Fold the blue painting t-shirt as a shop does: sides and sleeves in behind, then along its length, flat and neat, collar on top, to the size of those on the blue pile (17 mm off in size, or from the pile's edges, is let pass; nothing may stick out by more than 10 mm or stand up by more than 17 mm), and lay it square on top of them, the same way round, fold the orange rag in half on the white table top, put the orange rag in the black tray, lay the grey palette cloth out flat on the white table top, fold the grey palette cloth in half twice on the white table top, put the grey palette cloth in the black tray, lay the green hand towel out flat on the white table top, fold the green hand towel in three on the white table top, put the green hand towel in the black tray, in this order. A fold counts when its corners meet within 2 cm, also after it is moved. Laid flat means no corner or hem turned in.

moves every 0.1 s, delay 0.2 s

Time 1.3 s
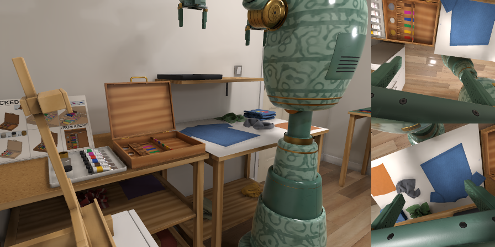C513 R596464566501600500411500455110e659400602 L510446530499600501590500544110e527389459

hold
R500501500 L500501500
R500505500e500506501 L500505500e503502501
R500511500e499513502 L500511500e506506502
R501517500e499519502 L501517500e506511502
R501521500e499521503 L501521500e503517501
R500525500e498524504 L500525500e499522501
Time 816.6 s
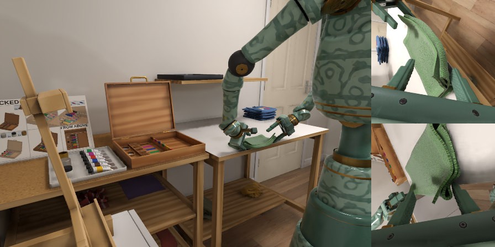C513 R616584545419555480553584513066e694490543 L578583522554555564465584458066e551489453

R504499492500495500500 L505499494500504500500
R503498492500495500500 L506499493500505500500
R502500493 L505501494
R502506496500500500500 L503505497501500500500
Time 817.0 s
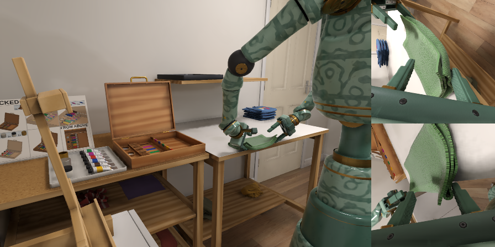C513 R617584543420555477553584515066e694490544 L579583520556555562463584459066e551489453

R501509498 L502509498500498500500
R501509499500502501500 L501509499500498500500
R501511499500506501500 L500511499501495500500
R501515499500510502500 L500514499502490499500
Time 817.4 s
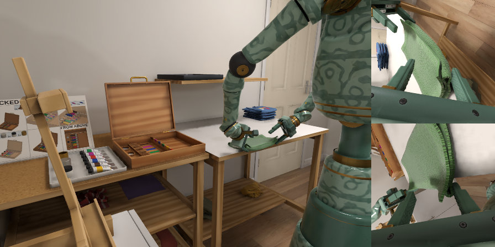C513 R618586541420555476552584516066e693491542 L581585519557555561463584460066e552491453

R502514499500514503500 L501514497502485498500
R503510499500517504500 L500510497503483498500
R504505500500514503500 L499506498503486499500
R502502500500507501500
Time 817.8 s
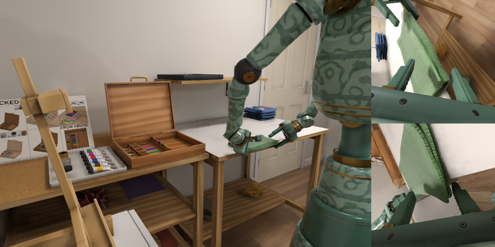C513 R618591541416552486551585509066e695498536 L581591518549552570470585457066e556497449

hold
hold
hold
hold
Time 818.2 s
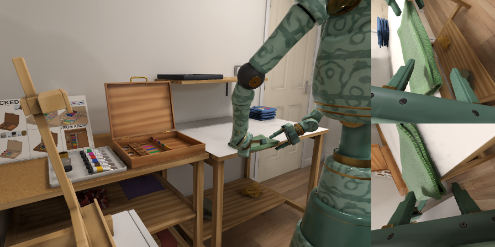C513 R619593541414550497550586502066e700501533 L581592518541550576476587456066e557500444

Re505502504 L501498499e493501496
R500499500e510503508 Le488502494
Re513505510 L499499500e485503494
R500498500e514506511 Le484504494
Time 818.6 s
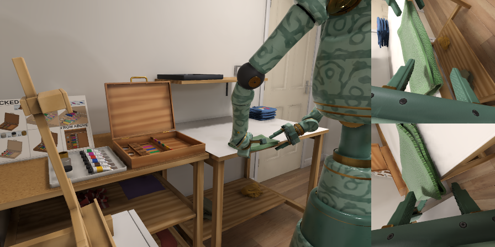C513 R619593541414550497550586502066e700501534 L581592518541550576476587456066e557500444

Re515508512 Le483506492
Re516510511 Le482507491
Re517511510 L500499500500500499500e483508491
R500499500e516512509 Le484509491
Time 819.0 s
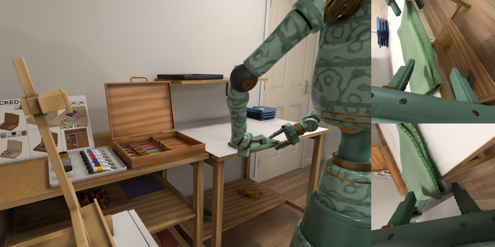C513 R619593541414550497550586502066e706504538 L580592518541550576476586456066e550502441

Re516513507 Le485510490
Re515514505 L501500499e487510490
R500500499e514513503 Le489510492
Re511512502 Le492508493
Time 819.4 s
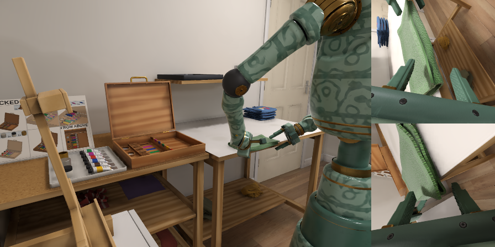C513 R619593541414551497550586502066e713509542 L580592518541550576476587456066e543506437

R500500500e509509501 L500500500e494507495
R500500500e506507500 Le496505497
hold
hold
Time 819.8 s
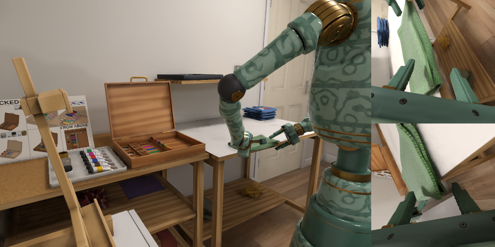C513 R619593541414550497550586502066e719514543 L580592518541550576476587456066e539509433

hold
hold
R501500499502502505497 L500501499506498500497
R502499500505503511500 L500501498511496500500
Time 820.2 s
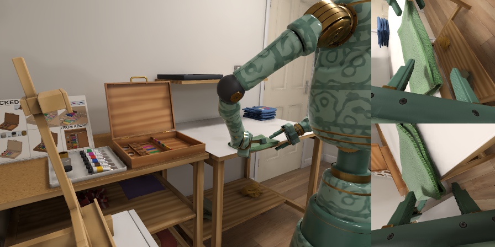C513 R619593541414550497550586502066e719515543 L580592518541550576476587456066e539510433

R504499499506504513500 L500500496514496500497
R504499500506504513497 L499499497514496500500
R504499500506504512500 L499499497514496500497
R503499500506504512497 L499500497514496500500
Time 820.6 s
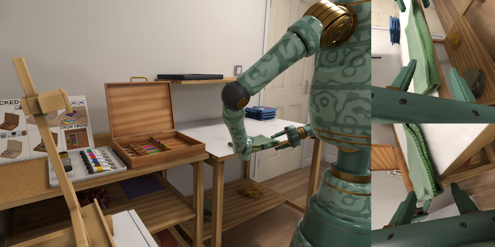C513 R620593541407537504537593506060e720518540 L580592517537537585478593469060e542515429

R502499501506503511500 L499499498513497500497
R501499502505502510497 L498498500511497500500
R501499503504502510500 L497498501510497500497
R501499502504502509497 L497498501510498499500
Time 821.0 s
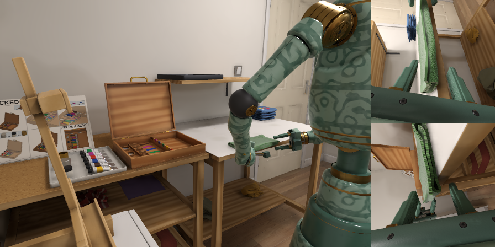C513 R621592541403520511521597513054e720523534 L580592516533520592479597487054e548521427

R501499501503501506500 L498499500506499500497
R500499500501501502497
L500500500501500500497
R500500500500500500497
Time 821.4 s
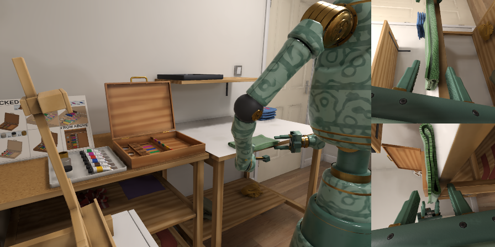C513 R622592542401509514511598517048e717527530 L578592516530510595479598497048e552525427

L501500500500500500497
R500500500500500500497
L500499500500500500497
R500499500500500500497
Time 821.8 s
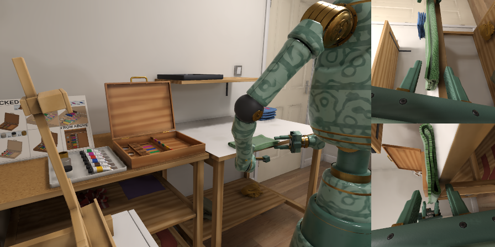C513 R621592542401509514511598517042e717527530 L579592516531509595479598497042e553525428

hold
R500500500500500500497 L500500500500500500497
hold
R501500500500500500497 L500500500500500500497
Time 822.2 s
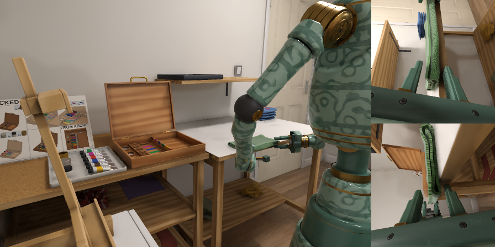C513 R621592542401509514511598517036e717527530 L579592516531509595479598497036e553525428

R501500500
R500500500500500500497 L500500500500500500497
hold
R500500500500500500497 L500500500500500500497
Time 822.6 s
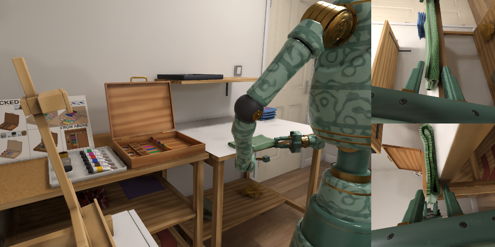C513 R622592542401509514511598517030e717527530 L578592516531509595479598497030e553525428

hold
R500499500500500500497 L500500499500500500497
hold
R500500500500500500497 L500499500500500500497
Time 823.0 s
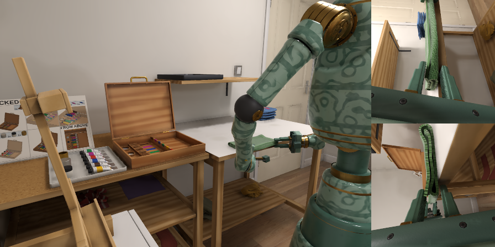C513 R621592542401509514511598517024e716527530 L578592516531509595479598497024e553525428

hold
R500500499500500500497 L500500500500500500497
hold
R501499500500500500497 L501500499500500500497
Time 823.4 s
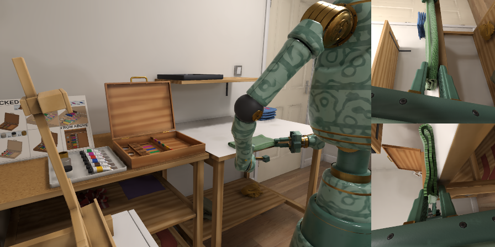C513 R621592542401509514511598517018e716527530 L578592516531509595479598497018e553525428

hold
R500500500500500500497 L500499500500500500497
hold
R500500500500500500497 L500500500500500500497
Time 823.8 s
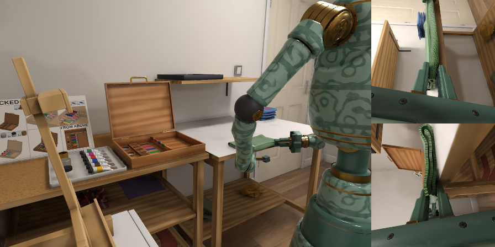C513 R622592542401509514511598517013e717527530 L579592516531509595479598497015e553525428

hold
R500499500500500500497 L500500500500500500497
hold
hold
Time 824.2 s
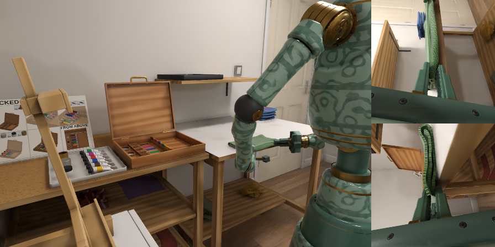C513 R621592542401509514511598517008e716527530 L578592516531509595479598497014e553525428

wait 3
R501501500
hold
L500500499
R500500500 L500501499
hold
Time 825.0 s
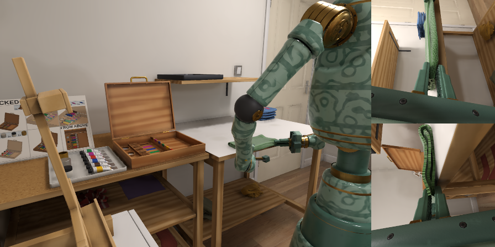C513 R622592542401509514511598516008e716527530 L578592516531509595479598497014e553525428

L500500500
R501500500 L499500500
R501501500
hold
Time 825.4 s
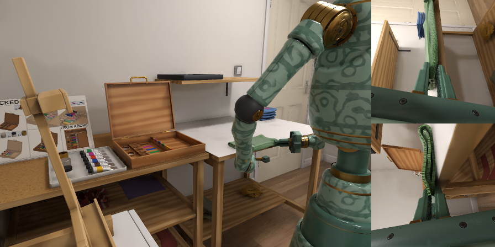C513 R622592543401509514511598516008e716527530 L578592516531509595479598497014e553525428

R500500500 L500500500
L500501500
R500500501
L499500499
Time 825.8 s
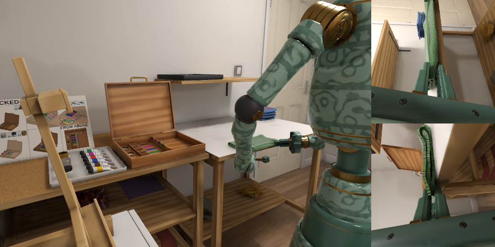C513 R622593543401509514511598517008e716527530 L578592516531509595479598497014e553525428

R500500500
L500500500
hold
hold
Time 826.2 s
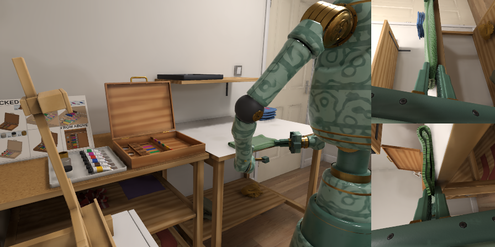C513 R622593543401509514511598517008e716527530 L578593516531509595479598497014e553525428

hold
R502500498 L501500497
R503500496 L502500496
R503500495 L503500495
R503500495 L503500495
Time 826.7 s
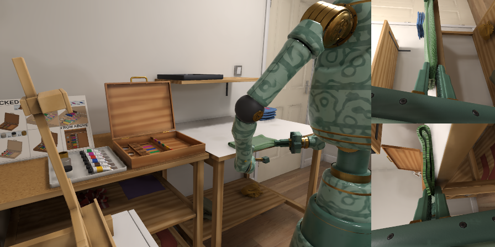C513 R622593542401509514511598516008e716527530 L578593516531509595479598497014e553525428

R503500495 L503500495
R503500495 L503499495
R504500495 L503499495
R504500495 L503500495
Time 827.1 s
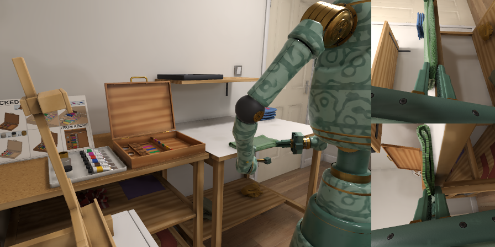C513 R623593540401509514511598516008e717527529 L579593514531509595479598497014e553525426

R503500495 L503500495
R503500495 L503500495
R503499495 L503500495
R503499495 L503500495
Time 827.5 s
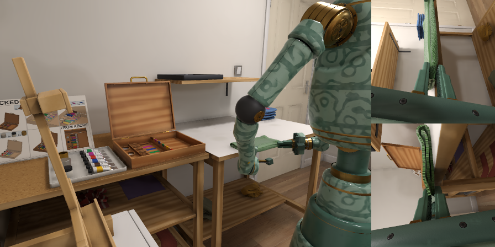C513 R625593538401509514511598516008e719528528 L581593512531509595479598497014e553525425

hold
hold
hold
hold
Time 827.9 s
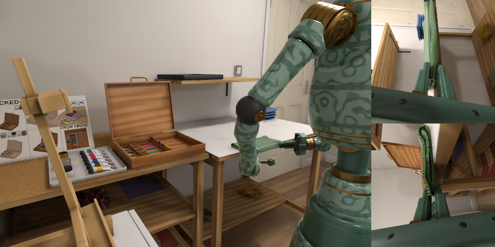C513 R626593537401509514511598516008e720528528 L581593510531509595479598497014e553526424

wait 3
R501500500500500500540 L500499499500500500540
R501499500500500500540 L500499499500500500540
R500499500500500500540 L500500500500500500540
R500500500500500500531 L501500500500500500526
R500500500
